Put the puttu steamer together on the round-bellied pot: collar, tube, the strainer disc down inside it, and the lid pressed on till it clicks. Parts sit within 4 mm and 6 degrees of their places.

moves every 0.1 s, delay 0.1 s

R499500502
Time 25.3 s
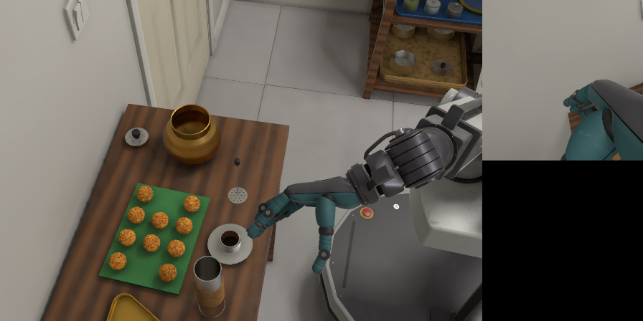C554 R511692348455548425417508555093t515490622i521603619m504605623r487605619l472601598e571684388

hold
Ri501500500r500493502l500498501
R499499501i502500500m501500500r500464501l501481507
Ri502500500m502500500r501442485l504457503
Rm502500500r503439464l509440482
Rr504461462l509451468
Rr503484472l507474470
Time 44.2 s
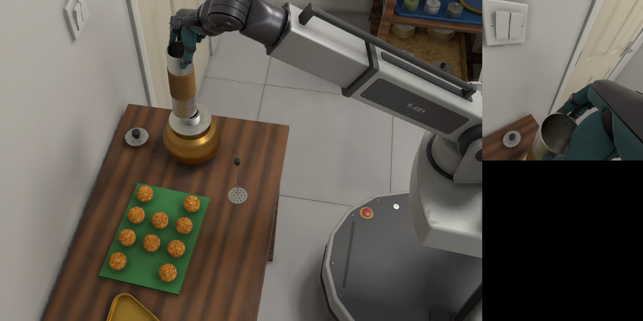C554 R463713476469595489470501595049t515514622i524577623m506578623r492528565l483531557e511679455

R502513510
R500514505
R500510502
hold
hold
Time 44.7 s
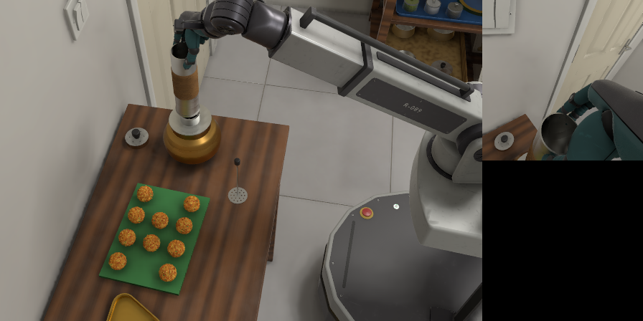C554 R464719480469595491471500596049t515514622i524577623m506577623r492528565l483531557e513684459

hold
R501505500
R503510499
R501513499
R499514500500500499500
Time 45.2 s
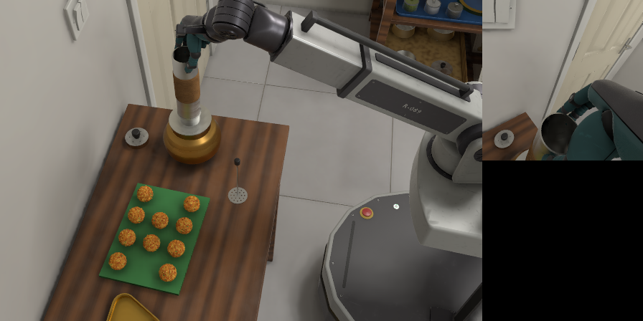C554 R465722479469595491471500596049t515514622i524577623m506577623r492528565l483531557e514687458

R497515501500500498500
R497514502
R498509502
hold
hold
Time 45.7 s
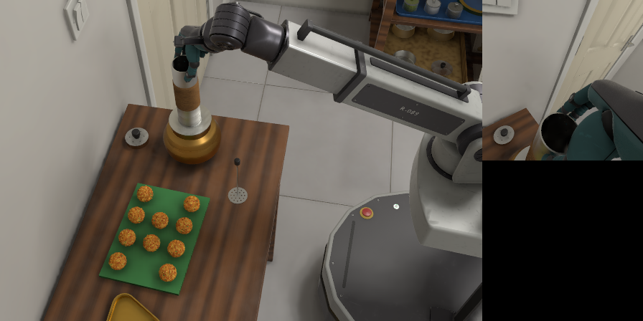C554 R464728479471595491471500596049t515514622i524577623m506577623r492528565l483531557e512692458

R500500501t501529492i498485498m500483495
R499499501t500513498i499493500m500492499r500500499
Rt500499500i500501500m500501500r500500501l499500500
Rr499500500l499500500
R500497501r500500499l501500500
R500492501t500499500i500501500m500501500r500500499l501500500
R500483501t500498500i500502500m500501500
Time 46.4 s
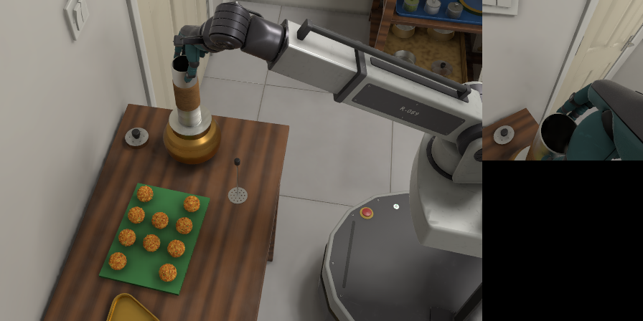C554 R464728479471595491471500596053t515512623i524580623m506580624r491528565l482531556e512692458

R500478501t500495500i500505500m500506500r500500502l500500502
R499484501t500494499i500508500m500508499r500501506l500499505
Rt500493499i500510499m500510499l500500509
Rt500492500i500510499m500510500r499502509l500500506
Rl500500506
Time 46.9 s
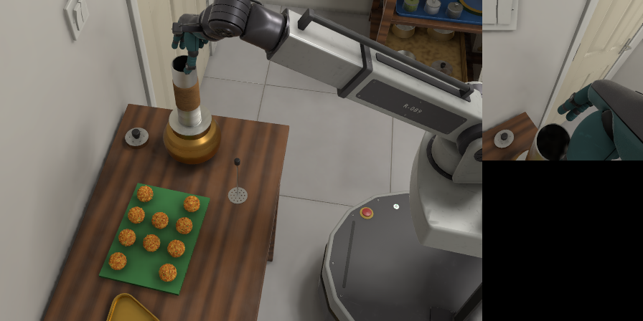C554 R464720479471595491471500596068t515505622i524588623m506588623r492529570l483530561e512685458

Rt500497500r500502505l500502507
hold
Rr500501502
R500501501
hold
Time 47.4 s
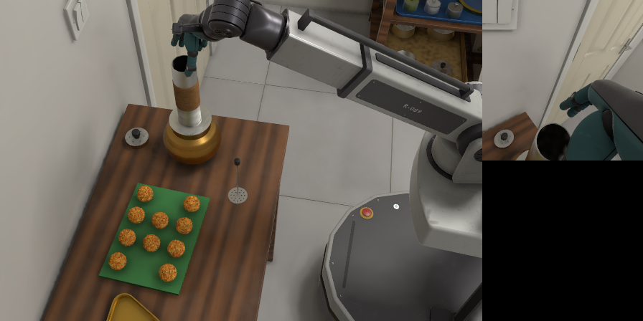C554 R464720479471595491471500596080t515500622i524595622m506595623r492531578l482532569e512685458

Rl500500501
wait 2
Ri499501500
Rt500498500i497503499m500490499
Rt500494500i495506498m499470492
Rt500492500i493507497m500450474
Rt500492500i494506498m501455468
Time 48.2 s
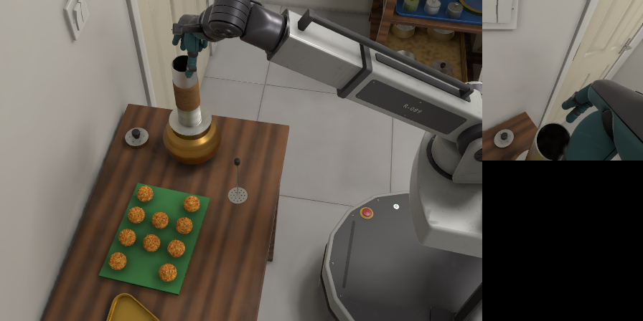C554 R464721479471595491471500596075t515496622i520599620m505574620r491531579l482532570e512686458

Rm501474476
hold
Rm500496493
hold
R500496500t500504500i500497501
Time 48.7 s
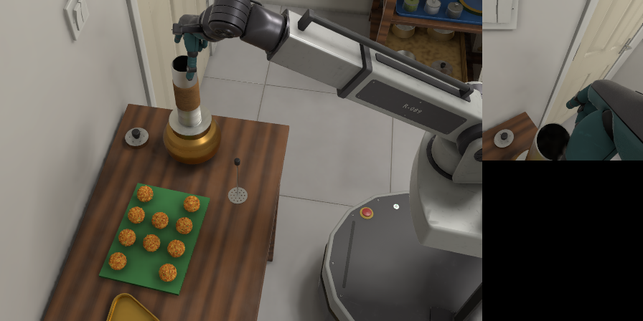C554 R464721479471595491471500596066t515490622i515603619m506537589r491531579l482532570e512686458

R502489498t500507500i500494502
R505485491500502499500t500510500i500491503
R510485482500504499500t500511500i500490503
R516489472500505500500t500511500i500490502
R522496466499506500500t500511500i500489502
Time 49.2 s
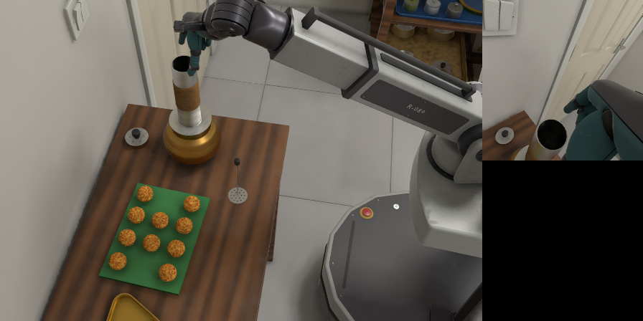C554 R467715473471595492474500597048t515502622i515593622m506536587r491531579l482532570e513681453

R525502464499507500500t500510500i500489501
R527506465500507499500t500508500i500490501
R528510466500508499500t500506500i499490500
R528515469499508499500t500505500i499496500
R527521472499508499500t500505500i500496500
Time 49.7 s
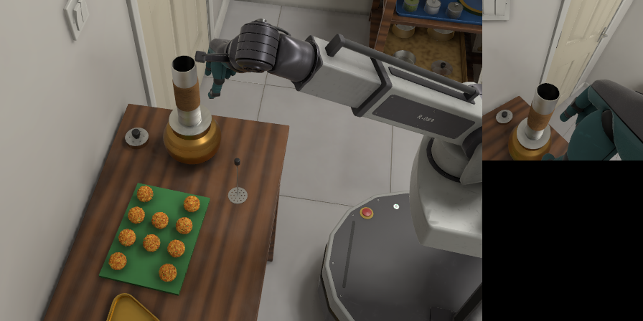C554 R481717454470595496488500599027t515515622i515577623m506536587r491531579l482532570e523682436

R525528476499508499500t500506500i500499500
R522534480500508499500t500499500i500495500r500500499
R518539485500508499500t501508498i501485498m500500498r500499497l500500499
R513541489499508499500t500497500i500498500m500501500r500500499l500500501
R510543492499508499500t500501500
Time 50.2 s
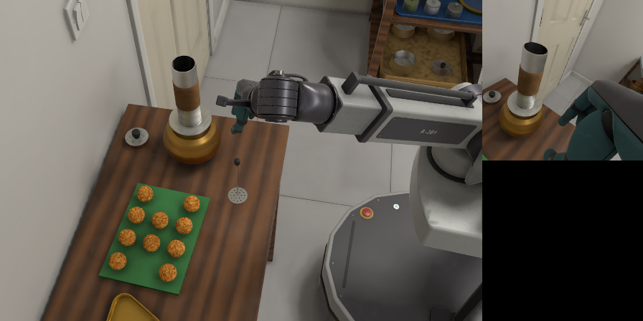C554 R493734443470595501502500600015t515521622i516567623m506536586r491531578l482532570e532696423

R507544495499507499500t500501500i500504500m500500501
R504543497499506499500t500503500i500503500
R502537498499505499500
R501526500500504499500
R500515501
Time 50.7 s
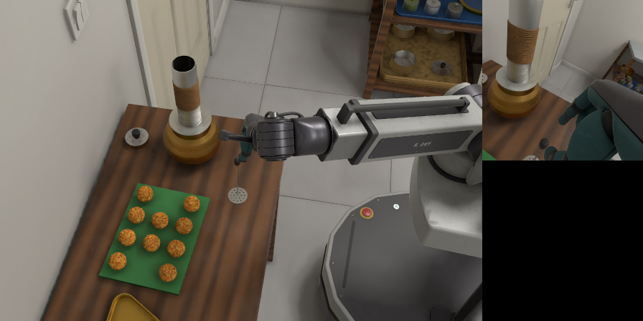C554 R496755440471595504514500599017t515522622i515572623m506536587r491532578l482532571e533714419

hold
R499501501
hold
hold
R497508501t500503500i500497500
R494515502t500505500i500496500
